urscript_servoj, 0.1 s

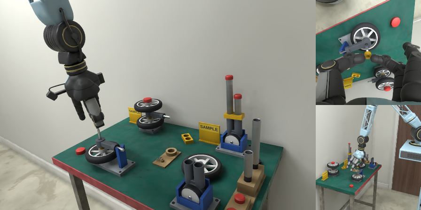R joints -27 40 -6 128 27 3 -69, 565 188 148, 17 2 -99, 42 90 9, 11, tips 0 -19 158, 30 95 176, 0 15 160, -30 95 176. Torso joints 666. Camera 163 -387 420, 74 58 -33, 59 -80 -11
servoj([-0.4739, 0.6976, -0.1088, 2.2331, 0.4710, 0.0547, -1.2045])
rq_move(237)
set_thumb([0.000, -0.019, 0.158])
set_index([0.030, 0.095, 0.176])
set_middle([0.000, 0.015, 0.160])
set_ring([-0.030, 0.095, 0.176])
set_torso([0.666])

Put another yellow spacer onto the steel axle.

servoj([-0.4660, 0.7082, -0.0996, 2.2308, 0.4700, 0.0447, -1.2047])
rq_move(255)
set_thumb([0.000, -0.015, 0.155])
set_index([0.030, 0.095, 0.177])
set_middle([0.000, 0.006, 0.156])
